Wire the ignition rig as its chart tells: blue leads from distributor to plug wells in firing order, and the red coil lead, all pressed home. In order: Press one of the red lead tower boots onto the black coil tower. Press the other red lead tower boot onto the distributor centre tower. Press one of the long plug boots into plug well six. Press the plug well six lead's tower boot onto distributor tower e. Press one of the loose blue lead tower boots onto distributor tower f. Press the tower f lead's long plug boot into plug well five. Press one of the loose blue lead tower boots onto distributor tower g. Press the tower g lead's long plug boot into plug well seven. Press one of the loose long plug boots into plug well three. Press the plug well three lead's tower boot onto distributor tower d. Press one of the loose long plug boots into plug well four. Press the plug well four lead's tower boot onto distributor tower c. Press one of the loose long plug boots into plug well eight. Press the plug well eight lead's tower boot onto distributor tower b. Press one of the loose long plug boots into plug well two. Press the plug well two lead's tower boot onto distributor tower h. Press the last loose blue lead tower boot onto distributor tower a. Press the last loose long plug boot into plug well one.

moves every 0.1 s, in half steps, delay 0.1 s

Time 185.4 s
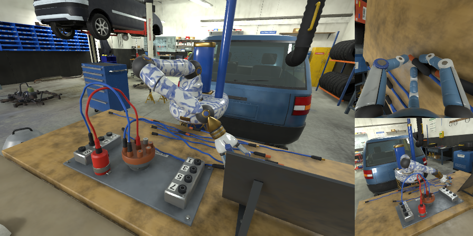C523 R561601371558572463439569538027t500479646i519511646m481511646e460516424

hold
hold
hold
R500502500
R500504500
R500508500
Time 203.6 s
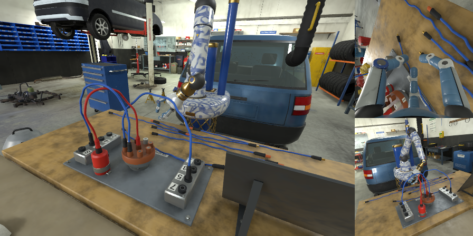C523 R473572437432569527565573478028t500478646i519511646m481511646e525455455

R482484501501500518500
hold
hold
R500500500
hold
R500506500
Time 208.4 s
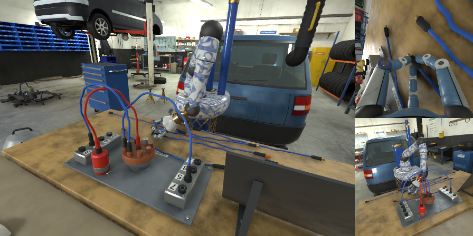C523 R469603437428566521563575482012t500486645i514504645m487504645e529482431

R498504500
hold
hold
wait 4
R498488500
R500472500
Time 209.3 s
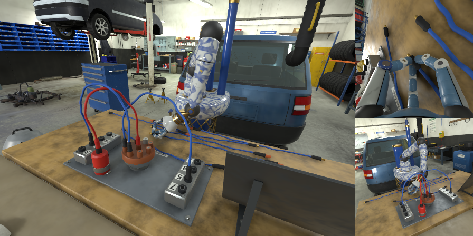C523 R469602437428566521563575482009t500489644i513504645m487504645e529481432

R500464502t500507497i483495491m517494491
R500464502t500505498m518494490
R500478500
R500492502
hold
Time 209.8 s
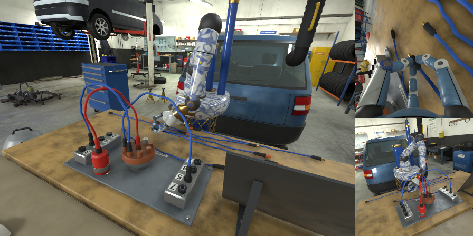C523 R469596437428566521563575482009t500490644i513504645m487504645e528475436

Ri482495490
Rt500504497
hold
Rt500504498m519495489
hold
hold
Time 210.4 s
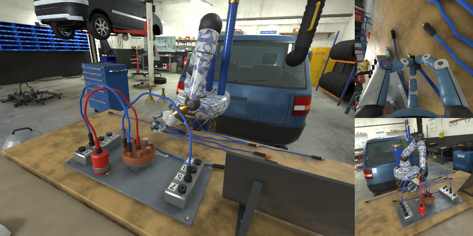C523 R469596437428566521563575482009t500490643i513504645m487504645e528475436

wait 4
Rm520495489
Rt500503499i481496490
hold
Rm520496489
hold
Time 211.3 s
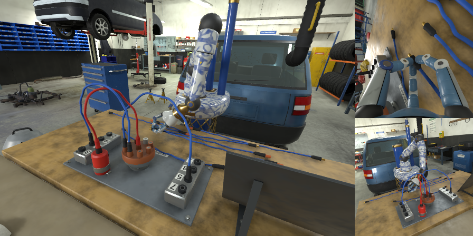C523 R469596437428566521563575482009t500490644i513504645m488505645e528475436

hold
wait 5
Ri481497490
Rt500502499
R500496498498500500500m520496489
R499492496496500499500
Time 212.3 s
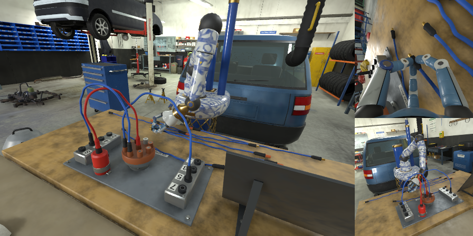C523 R469595437428566521563575482009t500490644i513505645m488505645e528474436

R495486493492504497500
R492480486485506495500
R490472476473510491500
R488464467466514488500t500501500
R485460461458518484500
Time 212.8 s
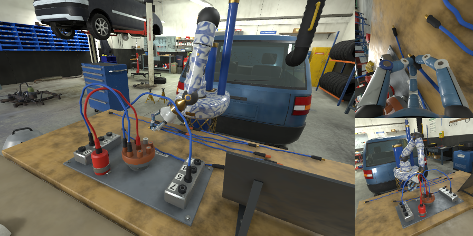C523 R467590432433573513565566464009t500490644i513505645m488505645e525466443

R482458456453522481500i480497489
R480458454451524477500
R480460452452524475500m521496488
R480460452452526473500
R480460452454528471500
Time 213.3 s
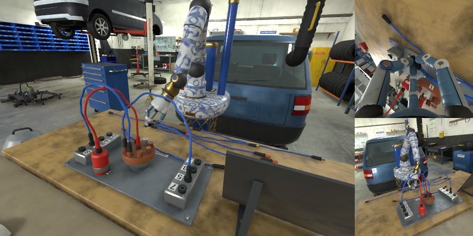C523 R462579418450586491562529427009t500490644i514505645m488505645e517454457

R480460454455528469500
R482462452457528468500
R482462452459528466500
R480462452460528464500
R480464452460528460500
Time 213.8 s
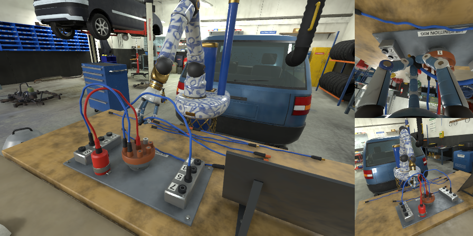C523 R457569405469589467541482410009t500490644i514504645m489506645e503450470

R483464450463526459500i478498489
R485466450465526459500
R487470451469524460500m519494489
R488478453472520462500i478499488
R487492457475516467500
